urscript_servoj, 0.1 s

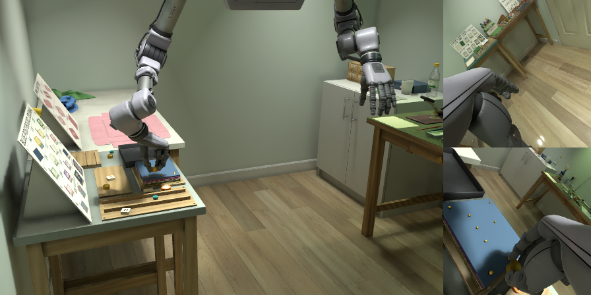R joints -17 27 93 55 -99 -131, 184 -372 69, 0 0 -100, -65 76 0, 14, tips 15 32 124, 22 61 125, 5 60 125, -12 42 56, -28 40 51. L joints -55 25 143 -1 -51 26, 217 314 266, 0 0 -100, -100 0 0, 96, tips 15 12 123, 26 -105 124, 5 -106 125, -16 -106 122, -40 -102 103. Torso joints 784. Base. Camera 1489 -252 595, -94 7 -33, 8 100 0
servoj([-0.3023, 0.4713, 1.6146, 0.9578, -1.7300, -2.2899]) # right
rq_move(219) # right
set_thumb([0.015, 0.032, 0.124]) # right
set_index([0.022, 0.061, 0.125]) # right
set_middle([0.005, 0.060, 0.125]) # right
set_ring([-0.012, 0.042, 0.056]) # right
set_little([-0.028, 0.040, 0.051]) # right
servoj([-0.9679, 0.4432, 2.4986, -0.0255, -0.8897, 0.4581]) # left
rq_move(0) # left
set_thumb([0.015, 0.012, 0.123]) # left
set_index([0.026, -0.105, 0.124]) # left
set_middle([0.005, -0.106, 0.125]) # left
set_ring([-0.016, -0.106, 0.122]) # left
set_little([-0.040, -0.102, 0.103]) # left
set_torso([0.784])
set_base([0.000, 0.000, 0.0000])

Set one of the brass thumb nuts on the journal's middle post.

servoj([-0.2765, 0.3283, 1.6356, 0.6853, -1.8946, -2.5322]) # right
rq_move(255) # right
set_thumb([0.016, 0.041, 0.122]) # right
set_index([0.021, 0.057, 0.123]) # right
set_middle([0.005, 0.055, 0.123]) # right
set_little([-0.027, 0.039, 0.052]) # right
servoj([-0.9686, 0.4457, 2.4984, -0.0243, -0.8885, 0.4605]) # left
set_base([0.000, 0.000, -0.0003])
